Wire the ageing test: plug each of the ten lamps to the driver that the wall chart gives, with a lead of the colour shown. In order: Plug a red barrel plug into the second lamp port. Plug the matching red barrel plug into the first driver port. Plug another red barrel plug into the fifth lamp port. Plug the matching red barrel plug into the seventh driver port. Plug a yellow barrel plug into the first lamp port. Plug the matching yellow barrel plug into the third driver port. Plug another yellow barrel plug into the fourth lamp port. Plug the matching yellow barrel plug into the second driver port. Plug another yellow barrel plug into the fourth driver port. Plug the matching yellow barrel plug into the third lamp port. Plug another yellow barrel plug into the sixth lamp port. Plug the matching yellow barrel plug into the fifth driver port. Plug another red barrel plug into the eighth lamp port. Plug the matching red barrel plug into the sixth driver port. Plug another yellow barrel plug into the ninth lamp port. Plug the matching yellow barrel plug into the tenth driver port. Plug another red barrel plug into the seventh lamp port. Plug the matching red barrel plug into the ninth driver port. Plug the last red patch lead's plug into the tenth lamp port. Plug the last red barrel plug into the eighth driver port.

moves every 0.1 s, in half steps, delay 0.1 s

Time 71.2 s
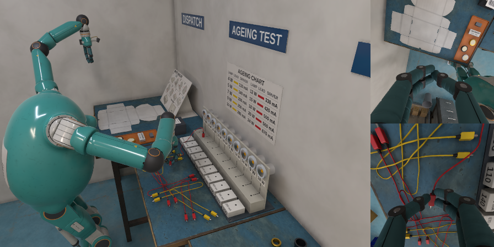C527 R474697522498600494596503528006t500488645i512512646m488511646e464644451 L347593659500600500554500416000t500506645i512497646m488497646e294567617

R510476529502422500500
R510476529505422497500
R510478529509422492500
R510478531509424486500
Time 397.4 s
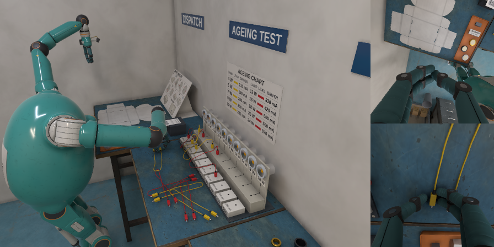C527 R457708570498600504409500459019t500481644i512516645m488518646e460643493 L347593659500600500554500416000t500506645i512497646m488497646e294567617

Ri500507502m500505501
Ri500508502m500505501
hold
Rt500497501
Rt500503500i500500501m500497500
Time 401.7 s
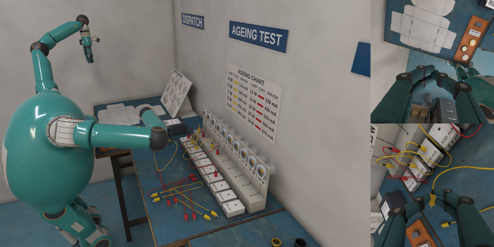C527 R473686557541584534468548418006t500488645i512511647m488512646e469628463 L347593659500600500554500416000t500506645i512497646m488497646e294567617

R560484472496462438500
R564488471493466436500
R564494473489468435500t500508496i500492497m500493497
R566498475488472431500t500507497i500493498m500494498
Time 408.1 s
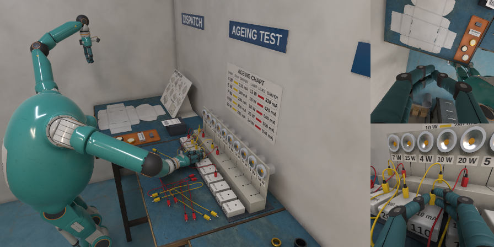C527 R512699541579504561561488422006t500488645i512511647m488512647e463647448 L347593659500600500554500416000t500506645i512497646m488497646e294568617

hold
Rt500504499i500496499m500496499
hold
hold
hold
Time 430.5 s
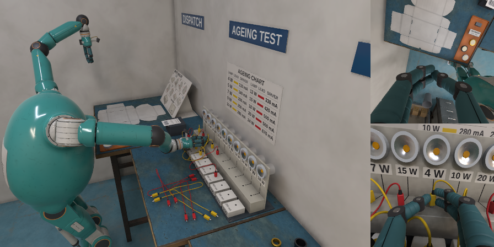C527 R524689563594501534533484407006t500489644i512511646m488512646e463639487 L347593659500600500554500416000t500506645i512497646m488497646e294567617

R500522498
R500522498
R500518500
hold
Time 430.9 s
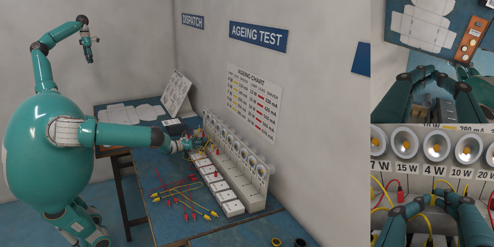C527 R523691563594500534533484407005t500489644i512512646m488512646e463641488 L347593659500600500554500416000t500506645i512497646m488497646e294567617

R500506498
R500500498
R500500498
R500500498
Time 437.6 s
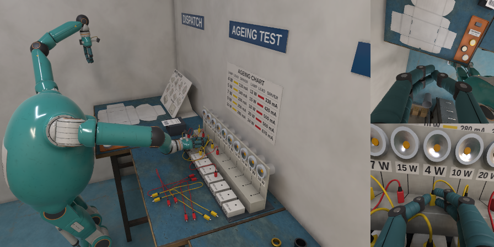C527 R523691563594501534534484407005t500489644i512511646m488512646e463640487 L347593659500600500554500416000t500506645i512497646m488497646e294567617

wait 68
Rt500507497i500494497m500493497
Rt500495500i500505500m500504499
Rt500483501i500515500m500514500
Rt500482502i500515501m500518501
Rt500483501i500516501
Rt500491500i500511500
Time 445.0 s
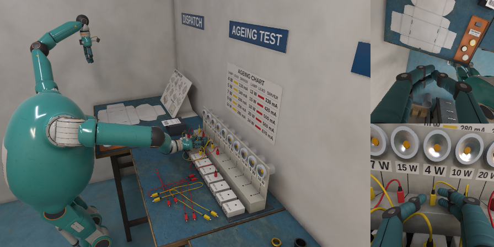C527 R523691563594502534534484407028t500477645i512521646m488522646e463640487 L347593659500600500554500416000t500506645i512497646m488497646e294567617

Rt500496500i500509500m500503500
Ri500507500
hold
R500500498
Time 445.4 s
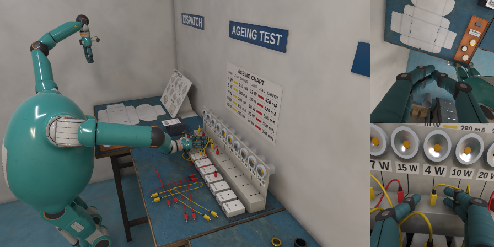C527 R523691563594502534534484407045t500468645i512531646m488530647e463640487 L347593659500600500554500416000t500506645i512497646m488497646e294567617

R495496497
R489492494
R487490494i500502501e504486499
R487492496498500502500i500501501
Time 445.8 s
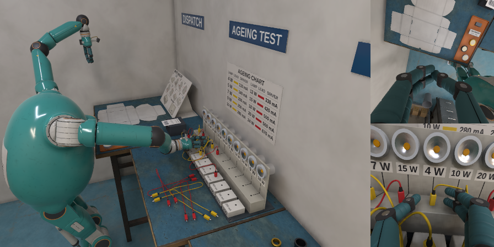C527 R522690562594502534534484407046t500468645i512533646m488530647e463639487 L347593659500600500554500416000t500506645i512497646m488497646e294567617

R485490497497500507500
R478486492498500509500i500499500
R471480489496500511500i500497500
R467478490495500515500
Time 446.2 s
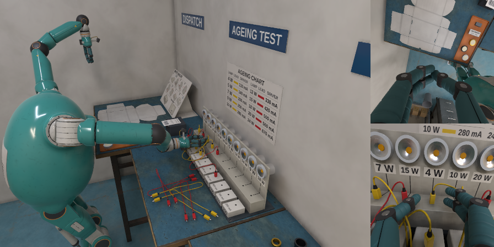C527 R519688561594505534534484407047t500468645i512534647m488530647e465635485 L347593659500600500554500416000t500506645i512497646m488497646e294567617

R463478489492500522500
R458478486489500529500
R452476485488500533500
R448476484487500537500i500499499e509438476
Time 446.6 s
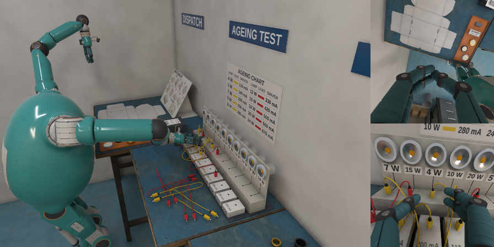C527 R511684558592523533537484408046t500468645i512531647m488530647e468626480 L347593659500600500554500416000t500506645i512497646m488497646e294567617

R448478484487498537500e503426485
R450480483487498537500e500422488
R461482487490500531500e495434495
R474492491492500522500e496456499
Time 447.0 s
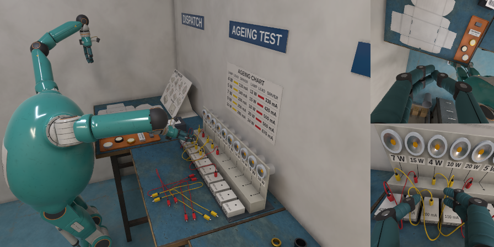C527 R500679555582549530541486410045t500468645i512530646m488530647e469611475 L347593659500600500554500416000t500506645i512497646m488497646e294567617

R487492496496500511500e496472501
hold
R500498500498500502500
hold
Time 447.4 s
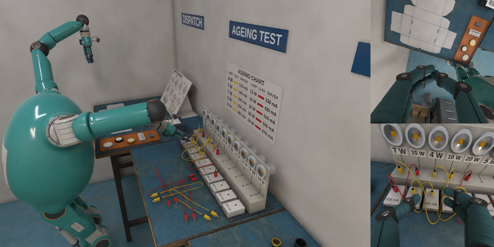C527 R496678553577558528542487410045t500468645i512530646m488530647e468604475 L347593659500600500554500416000t500506645i512497646m488497646e294567617

hold
hold
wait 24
R500500500502502500500t500501500m500499500
R500498498507504503500t500509500i500491500m500494500
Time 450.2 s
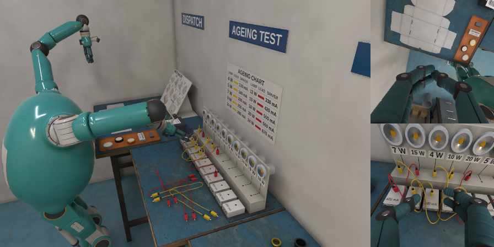C527 R496678553576559528542487410045t500468645i512530646m488530647e468604475 L347593659500600500554500416000t500506645i512497646m488497646e294567617

R498496498512508508500t500511500i500490500
R493490497524518516500t500505500i500496500m500494500
R489486496535526524500t500504500i500496500m500494500
R484484493545532530500t500502499i500499500m500498499
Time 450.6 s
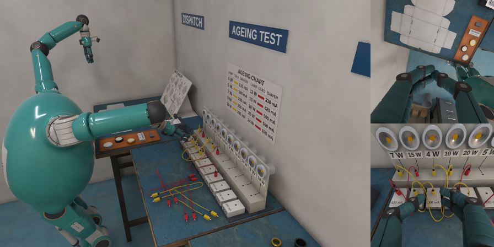C527 R495677553575561528536498407030t500477645i512522646m488525647e468605473 L347593659500600500554500416000t500506645i512497646m488497646e294567617

R480486490550538535500t500507498i500495499m500495498
R477488488550544537500t500502500i500499500m500498500
R477492488548546537500t500505499i500496499m500495499
R477492488546546536500t500500501i500499500m500500501
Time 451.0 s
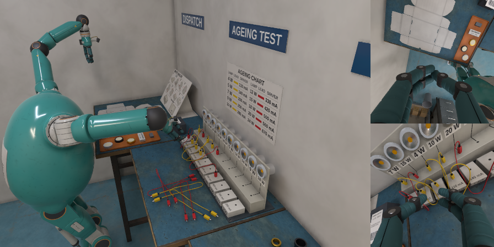C527 R490674550566569531499541409022t500481645i512520646m488520646e469607465 L347593659500600500554500416000t500506645i512497646m488497646e294567617

R476492491546548536500t500498501i500500501
R476494491544550536500
R473496489540552539500
R475496489538554537500
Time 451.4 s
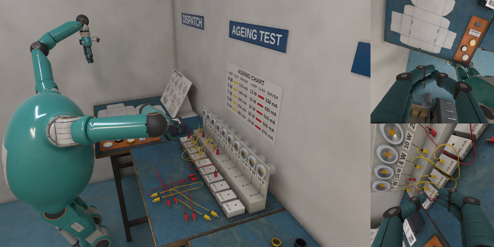C527 R485673549559574532461561431022t500480645i512520647m488520647e469611460 L347593659500600500554500416000t500506645i512497646m488497646e294567617

R475496489538556535500
R475498489536558536500
R476498491534558536500
R476498491531560535500
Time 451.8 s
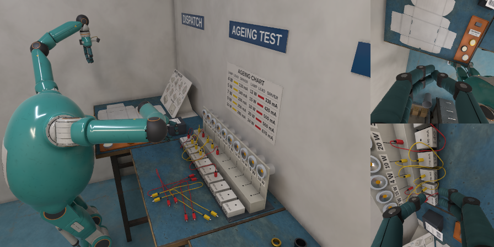C527 R479672546550581530420557480023t500479646i512520647m488520647e469615457 L347593659500600500554500416000t500506645i512497646m488497646e294567617

R476498491529562535500e500508498
R476498491527562533500
R478498490525564532500
R476500491525566532500
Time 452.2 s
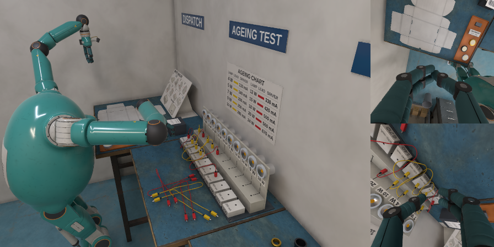C527 R474672544543586527410537524023t500479646i512520647m488520647e469617456 L347593659500600500554500416000t500506645i512497646m488497646e294567617

R476498491522566530500
R478500490520566529500
R478500490520568529500
R478500490520570527500
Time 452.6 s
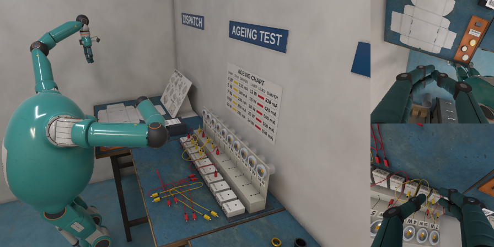C527 R468672541535591522433508574023t500479646i512520647m488520647e469621457 L347593659500600500554500416000t500506645i512497646m488497646e294567617

R478498490517570525500
R478500492515572524500e502508510
R478500492515572524500
R478500492513572522500
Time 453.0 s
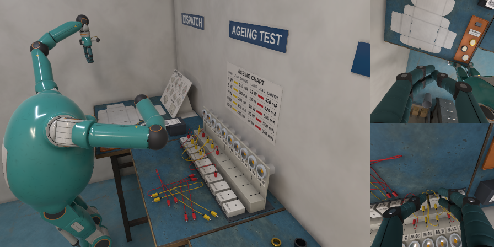C527 R463672539528594517480489597023t500479646i512520647m488520647e469624458 L347593659500600500554500416000t500506645i512497646m488497646e294567617

R478500490513572522500
R478502492510574520500
R478502492510574518500
R478500492508574519500e500502508
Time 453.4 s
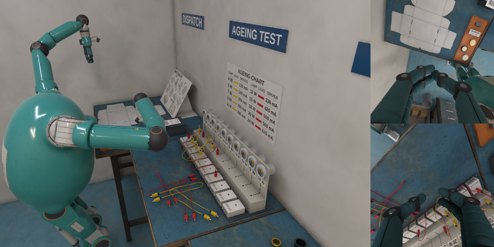C527 R458672538522597512529482594023t500479646i512520647m488520647e469627460 L347593659500600500554500416000t500506645i512497646m488497646e294567617

R478500492507574517500e503484504
R480500492507574515500e501488504
R478502490505574515500e501504504
R478502492505576515500e501490504
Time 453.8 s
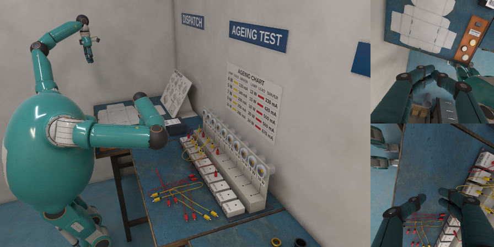C527 R453672535515599506580484558023t500479646i512520647m488520647e469626462 L347593659500600500554500416000t500506645i512497646m488497646e294567617

R478504492503576516500e502484502
R480500492503576514500e500490502
R480502490500576512500
R480502492500576512500
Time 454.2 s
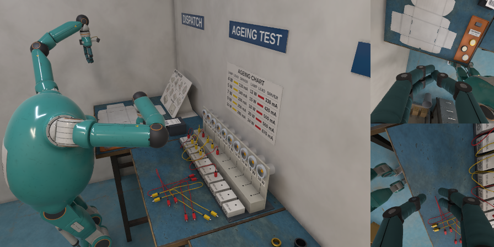C527 R448672533507600502600493505023t500479646i512520647m488520647e469624462 L347593659500600500554500416000t500506645i512497646m488497646e294568617

R480504492498574511500
R478504490498572511500
R476502491498568509500
R476504491497554507500
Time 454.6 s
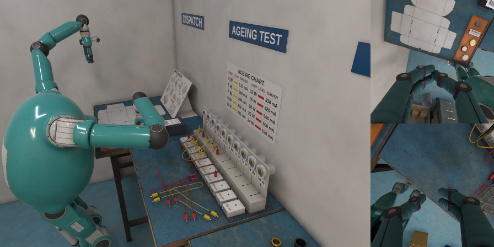C527 R444673532501600499591499458023t500479646i512520647m488520647e469626463 L347593659500600500554500416000t500506645i512497646m488497646e294568617

R478506490497540505500
R482506493499522504500
R489504494500508502500
R493504497500502500500
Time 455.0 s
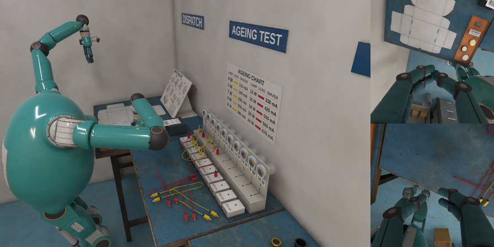C527 R439674530496600498573501432023t500479646i512520647m488520647e469628463 L347593659500600500554500416000t500506645i512497646m488497646e294568617

hold
R500500500
hold
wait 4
B499497500
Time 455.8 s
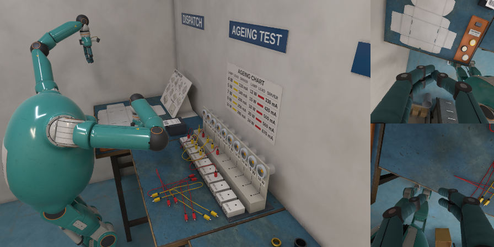C527 R438674529496600498573501432023t500479646i512520647m488520647e469628462 L347593659500600500554500416000t500506645i512497646m488497646e294568617

B499493499
B498487499
B497482498
B496477498
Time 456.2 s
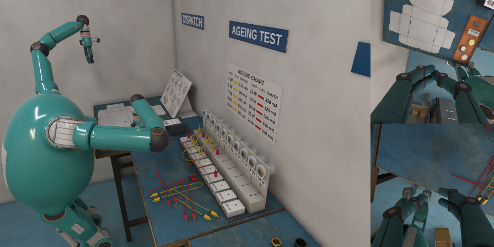C527 R440674526497600498573501432023t500479646i512520647m488520647e470628460 L348593656500600500553500415000t500506645i512497646m488497646e295568614

B496473498
B495470497
B494468497
B494465497
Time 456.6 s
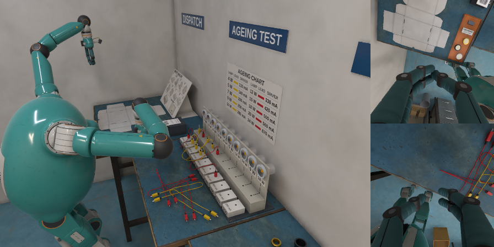C527 R445674514496600498572501431023t500479646i512520647m488520647e474628448 L355593645500600500553500415000t500506645i512497646m488497646e301568604

B494463497
B494463496
B494464496
B494465497
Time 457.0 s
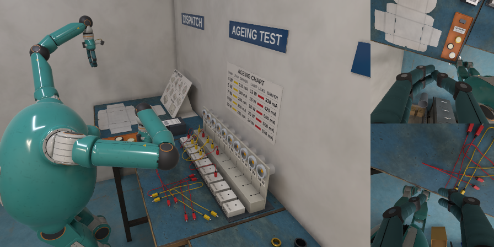C527 R450674500496600498572501430023t500479646i512520647m488520647e480628432 L361593631500600500552500415000t500506645i512497646m488497646e308568590

B494466497
B494468497
B495472497
B496476498
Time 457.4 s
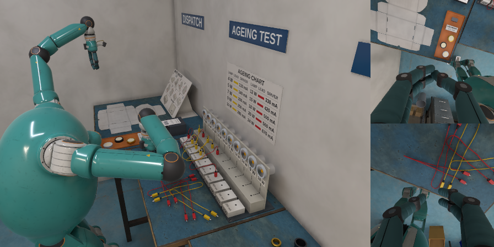C527 R457674483496600498571501430023t500479646i512520647m488520647e485628417 L369593616500600500551500414000t500506645i512497646m488497646e314568577

B497480498
B497485499
B498490499
B499495499
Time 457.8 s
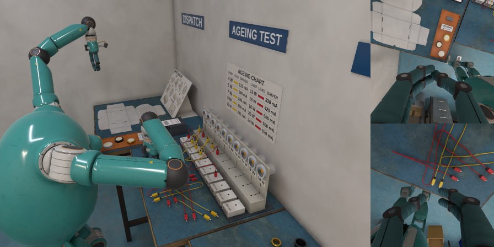C527 R460674476496600498571501429023t500479646i512520647m488520647e488628408 L373593609500600500551500414000t500506645i512497646m488497646e318568569

hold
hold
hold
hold
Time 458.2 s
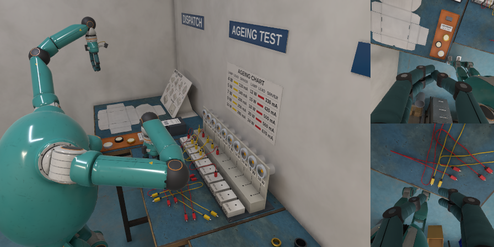C527 R460674475496600498571501429023t500479646i512520647m488520647e488628407 L373593608500600500551500414000t500506645i512497646m488497646e319568568

hold
hold
hold
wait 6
R500504500
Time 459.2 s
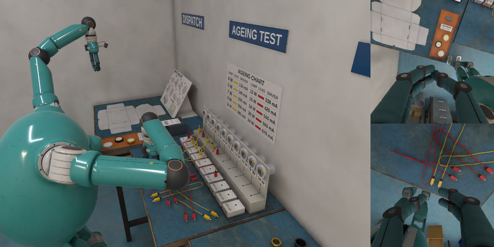C527 R460674475496600498571501429023t500479646i512520647m488520647e488628407 L373593608500600500551500414000t500506645i512497646m488497646e319568568

R500512500
R500528500
R502542500
R502554502
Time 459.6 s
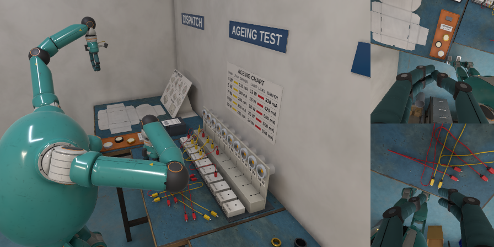C527 R460677475496600498571501429023t500479646i512520647m488520647e488629406 L373593608500600500551500414000t500506645i512497646m488497646e319567568

R502562502
R500558500
R500546500500500500500
R500530502
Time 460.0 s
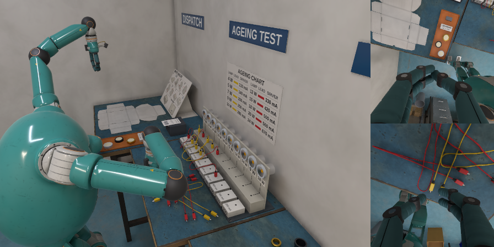C527 R460689475496600498571501429023t500479646i512520647m488520647e487636405 L373593608500600500551500414000t500506645i512497646m488497646e319568568

R500516500
R500506500
hold
hold
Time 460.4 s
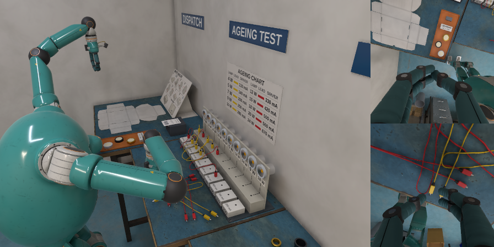C527 R460694475496600498571501429023t500479646i512520647m488520647e486639405 L373593608500600500551500414000t500506645i512497646m488497646e319568568

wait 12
R500502500
R500514500
R498528502498500500500
R496538503
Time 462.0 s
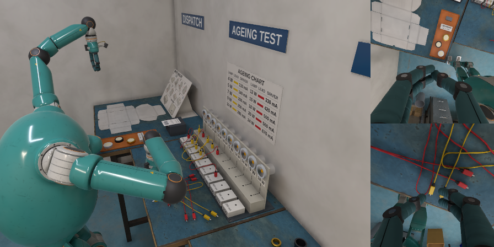C527 R460696475496600498571501429023t500479646i512520647m488520647e486639405 L373593608500600500551500414000t500506645i512497646m488497646e319567568

R496542503
R498536502500500498500
R500526500
R502516498
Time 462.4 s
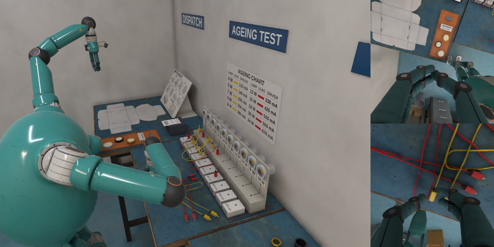C527 R460704475497600496571500429023t500479646i512520647m488520647e485644406 L373593608500600500551500414000t500506645i512497646m488497646e319568568

R503510495
R502510498
R500512500
R498514500
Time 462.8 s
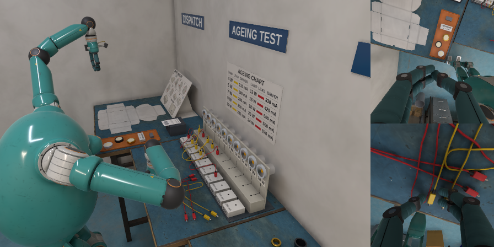C527 R460706475497600497571500429023t500479646i512520647m488518646e484645405 L373593608500600500551500414000t500506645i512497646m488497646e319567568

R498510502
R498508502
hold
Rt500499500
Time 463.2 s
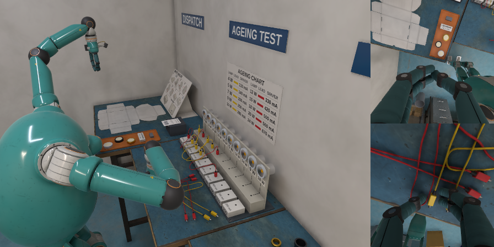C527 R460707475498600497571499429023t500480645i512520646m488519647e484646406 L373593608500600500551500414000t500506645i512497646m488497646e319567568

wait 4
Rt500498500
Rt500504500i500494500m500495500
Rt500508500i500490500
Rt500509500m500495500
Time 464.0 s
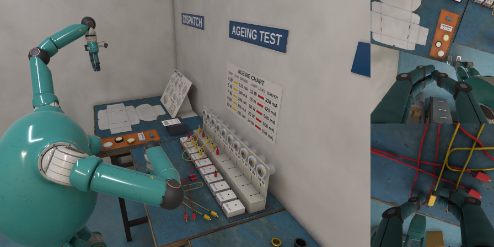C527 R460707475498600496570499429023t500479645i512520646m488519647e484646406 L373593608500600500551500414000t500506645i512497646m488497646e319568568

Rt500504500i500495500m500495500
Rt500504500i500496500m500495500
Rt500503499i500498499m500498499
Rt500508497i500494498m500495498
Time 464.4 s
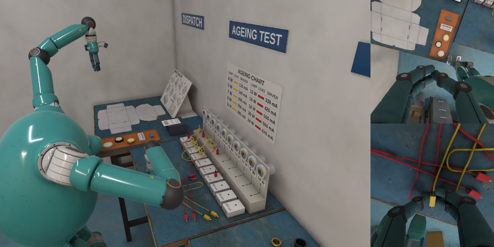C527 R460707475498600497571499429010t500486645i512513646m488513647e484646406 L373593608500600500551500414000t500506645i512497646m488497646e319568568

R500506498t500512495i500490497m500492497
Rm500492497
hold
hold
